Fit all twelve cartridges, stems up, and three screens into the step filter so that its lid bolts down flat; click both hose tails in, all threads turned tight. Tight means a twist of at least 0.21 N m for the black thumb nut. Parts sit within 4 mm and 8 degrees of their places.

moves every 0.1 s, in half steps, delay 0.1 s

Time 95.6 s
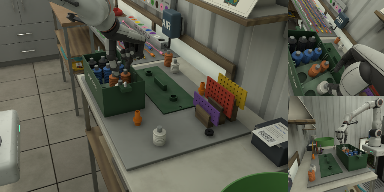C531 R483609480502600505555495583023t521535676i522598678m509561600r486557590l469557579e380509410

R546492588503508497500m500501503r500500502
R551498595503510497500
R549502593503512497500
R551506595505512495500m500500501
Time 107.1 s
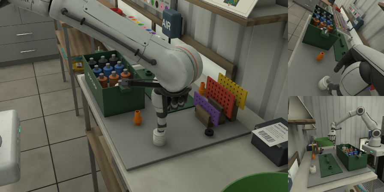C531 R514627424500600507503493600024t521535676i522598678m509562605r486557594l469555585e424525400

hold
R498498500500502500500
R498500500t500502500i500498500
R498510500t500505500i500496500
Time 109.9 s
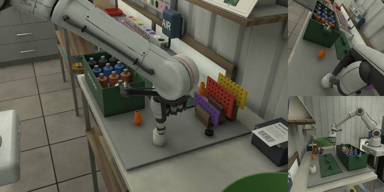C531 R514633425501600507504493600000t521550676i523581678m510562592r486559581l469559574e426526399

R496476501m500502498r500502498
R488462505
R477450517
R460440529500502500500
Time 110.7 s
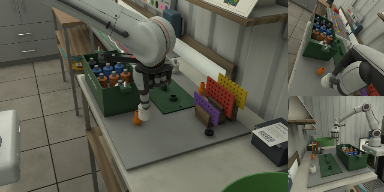C531 R501613435501600507507493599002t522550676i523581678m510565589r486560579l469559572e409516404

R432440551500504502500
R430442557501504502500
R430446559
R435458562502502500500
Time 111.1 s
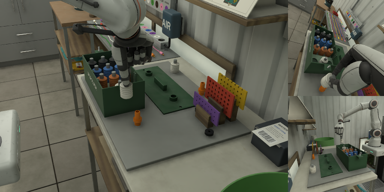C531 R486601447502600507510493599002t522550676i523581678m510565589r486560579l469559572e390510407

R441468572500504502500
R448484576500504502500
R454500575
R465510559
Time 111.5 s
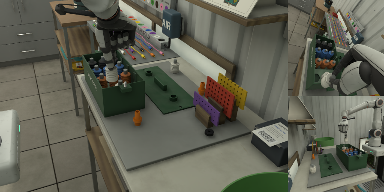C531 R474596463502600506513494599002t522550676i523581678m510565589r486560579l469559572e376508407

R475514541
R485512521
R494506509
R498500500
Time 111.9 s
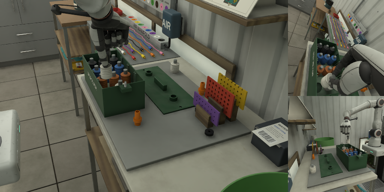C531 R469598471501600506513494599002t522550676i523581678m510565589r486560579l469559572e374508407

R500498498502502500500
hold
hold
R501516496
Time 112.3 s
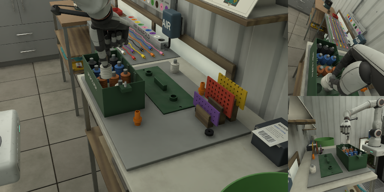C531 R469598471501600507513493599002t522550676i523581678m510565589r486560579l469559572e373508407

R504536493501500502500
R503556495
R503568497501500502500
R499568498
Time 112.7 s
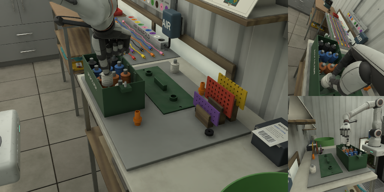C531 R470607470500600507513493599002t522550676i523581678m510565589r486560579l469559572e377508408

R499552498
R499538498
R499526498
R499512498
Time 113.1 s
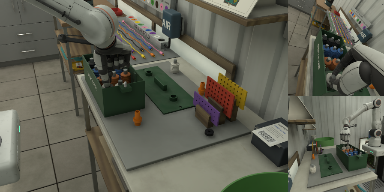C531 R470619470499600508514493599002t522550676i523581678m510565589r486560579l469559572e383509409

hold
hold
Rt502512497i501490497r499501500
hold
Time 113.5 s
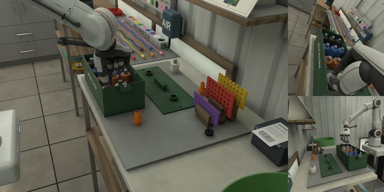C531 R470620470499600508514493599002t522550676i523581678m510565589r486560579l469559572e383509409

hold
R500500500
hold
R500500498
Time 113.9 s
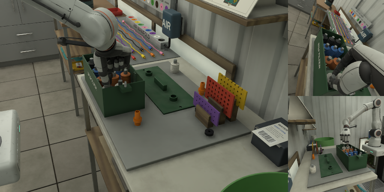C531 R470620470499600508514493599001t522551676i523582678m510565589r485561580l469559572e383509409

R500500498
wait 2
Rt501506498i501494498
R500502500t499500500i500499500
R500502502t500499500i500501500
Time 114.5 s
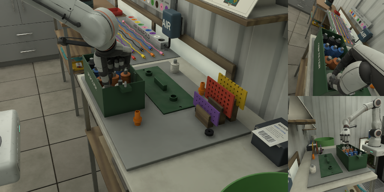C531 R470620470499600508514493599002t522550676i523582678m510565589r485561580l469559572e383509409

R500500502t500499500i500502500
R499496504t500498500i499503500
R501490504t500498500i499503500
R500474502t500492500i499508500m500497504r500499502l500498504
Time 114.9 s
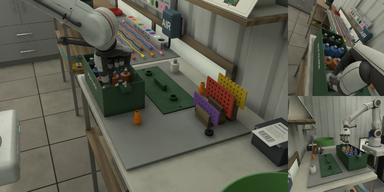C531 R470619471499600508514493599006t521548677i522584678m510565589r485561580l469559572e383509410

R500460502t500487500i499513500m500499505r500497509
R508456510498504500500m499498510r500499507l501498508
R519464521498508500500t500494500m499500507r500499504l501499506
R539472543500516500500m499500504r500500503
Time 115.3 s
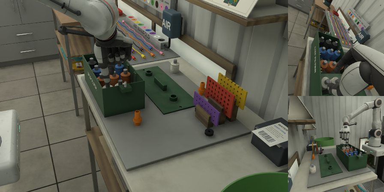C531 R472612473500600507516493599023t521535677i521597678m509562597r485559587l469556579e381509409

R553480559500526500500m500500503r500500503l500500502
R564486574500532498500m500500503r500500503l501500502
R569490579501536496500m500500503r500500503l501500502
R567494579503538497500m500500503l501500502
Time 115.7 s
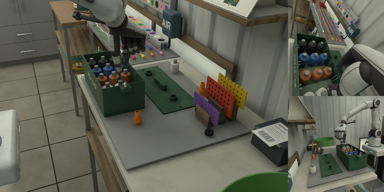C531 R484608486500600506535494594024t521535677i521599678m509562601r486558591l469556583e387510412

R564498576503538495500m500500503r500499502l500499502
R560504573501538494500m500500503
R557506570501538494500r500499501
R552508566501536494500l501500500
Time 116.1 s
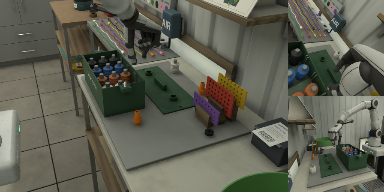C531 R498609503502600505560495580024t521535677i521599678m509561604r486557593l469555585e396512419

R551512562501534494500r500500501
R551514562501534494500
R549516560501532494500
R551518562501532496500
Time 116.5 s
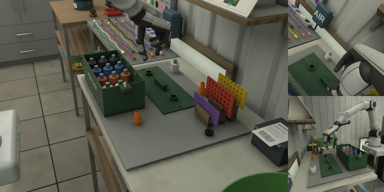C531 R509612517504600505578494562024t521535677i521599678m509561605r486557594l470555585e404517429

R557524570501536496500
R562526575499538496500
R565528578500536494500
R564526574500532494500
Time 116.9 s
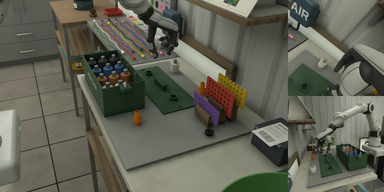C531 R522617532505600503591494540024t521535677i521599678m509561605r486557594l470555585e414527443

R557528568499526496500
R550528556501520496500
R542528546501514496500
R530526530
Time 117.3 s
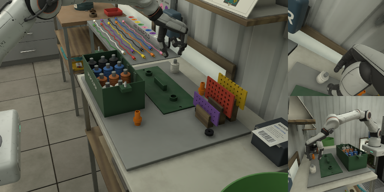C531 R534623546506600501597494523024t521535677i521599678m509561605r486557594l470555585e425547458

R517518516
hold
R500496500
R499498498
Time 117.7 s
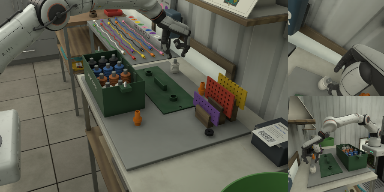C531 R537626550507600501597493522024t521535677i521599678m509561605r486557594l470555585e429557463

Ri500498500
R499506498t500505500i500494500
R499516498502500499500i500494500
R497524497t500505500i500493500
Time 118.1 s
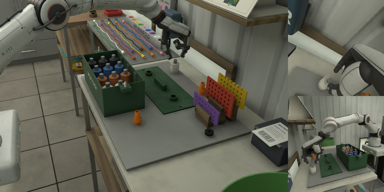C531 R537628550508600501597492522020t521537677i521595678m509561605r486557594l470555585e429557463

R499522498t500504500i500493500
R499514498t500504500i500493500
Rt500504500i501493500
Rt500504500i501493500
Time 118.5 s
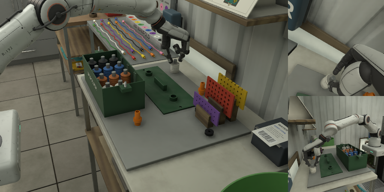C531 R537632550508600502597492522010t522543677i522587679m509561605r486557594l470555585e429557463

Rt500504500i501493500
Rt500504500i501493500
Rt500505500i501493500
Rt500502499i501495498
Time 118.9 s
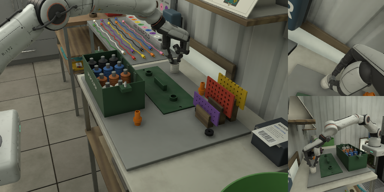C531 R537632550508600502597492522003t522546677i523580679m509561605r486557594l470555585e429556463

Rt500507498i501491496m500500498r500500497l500500498
Rt501512496i502488495m500499495r500500496l501500496
Rt501514496i502488495r500500496l501501496
Ri502487496m500500495r500500496l501501496
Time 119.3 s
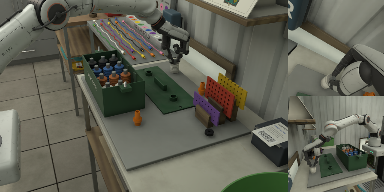C531 R537632550508600502597492522001t522547676i523578678m509561602r486557591l470555582e429557463

Rm500500495r500500496l501501496
Rr500501496
Rm500500496r500501496l500501497
Rm500500496r500501496l500501497
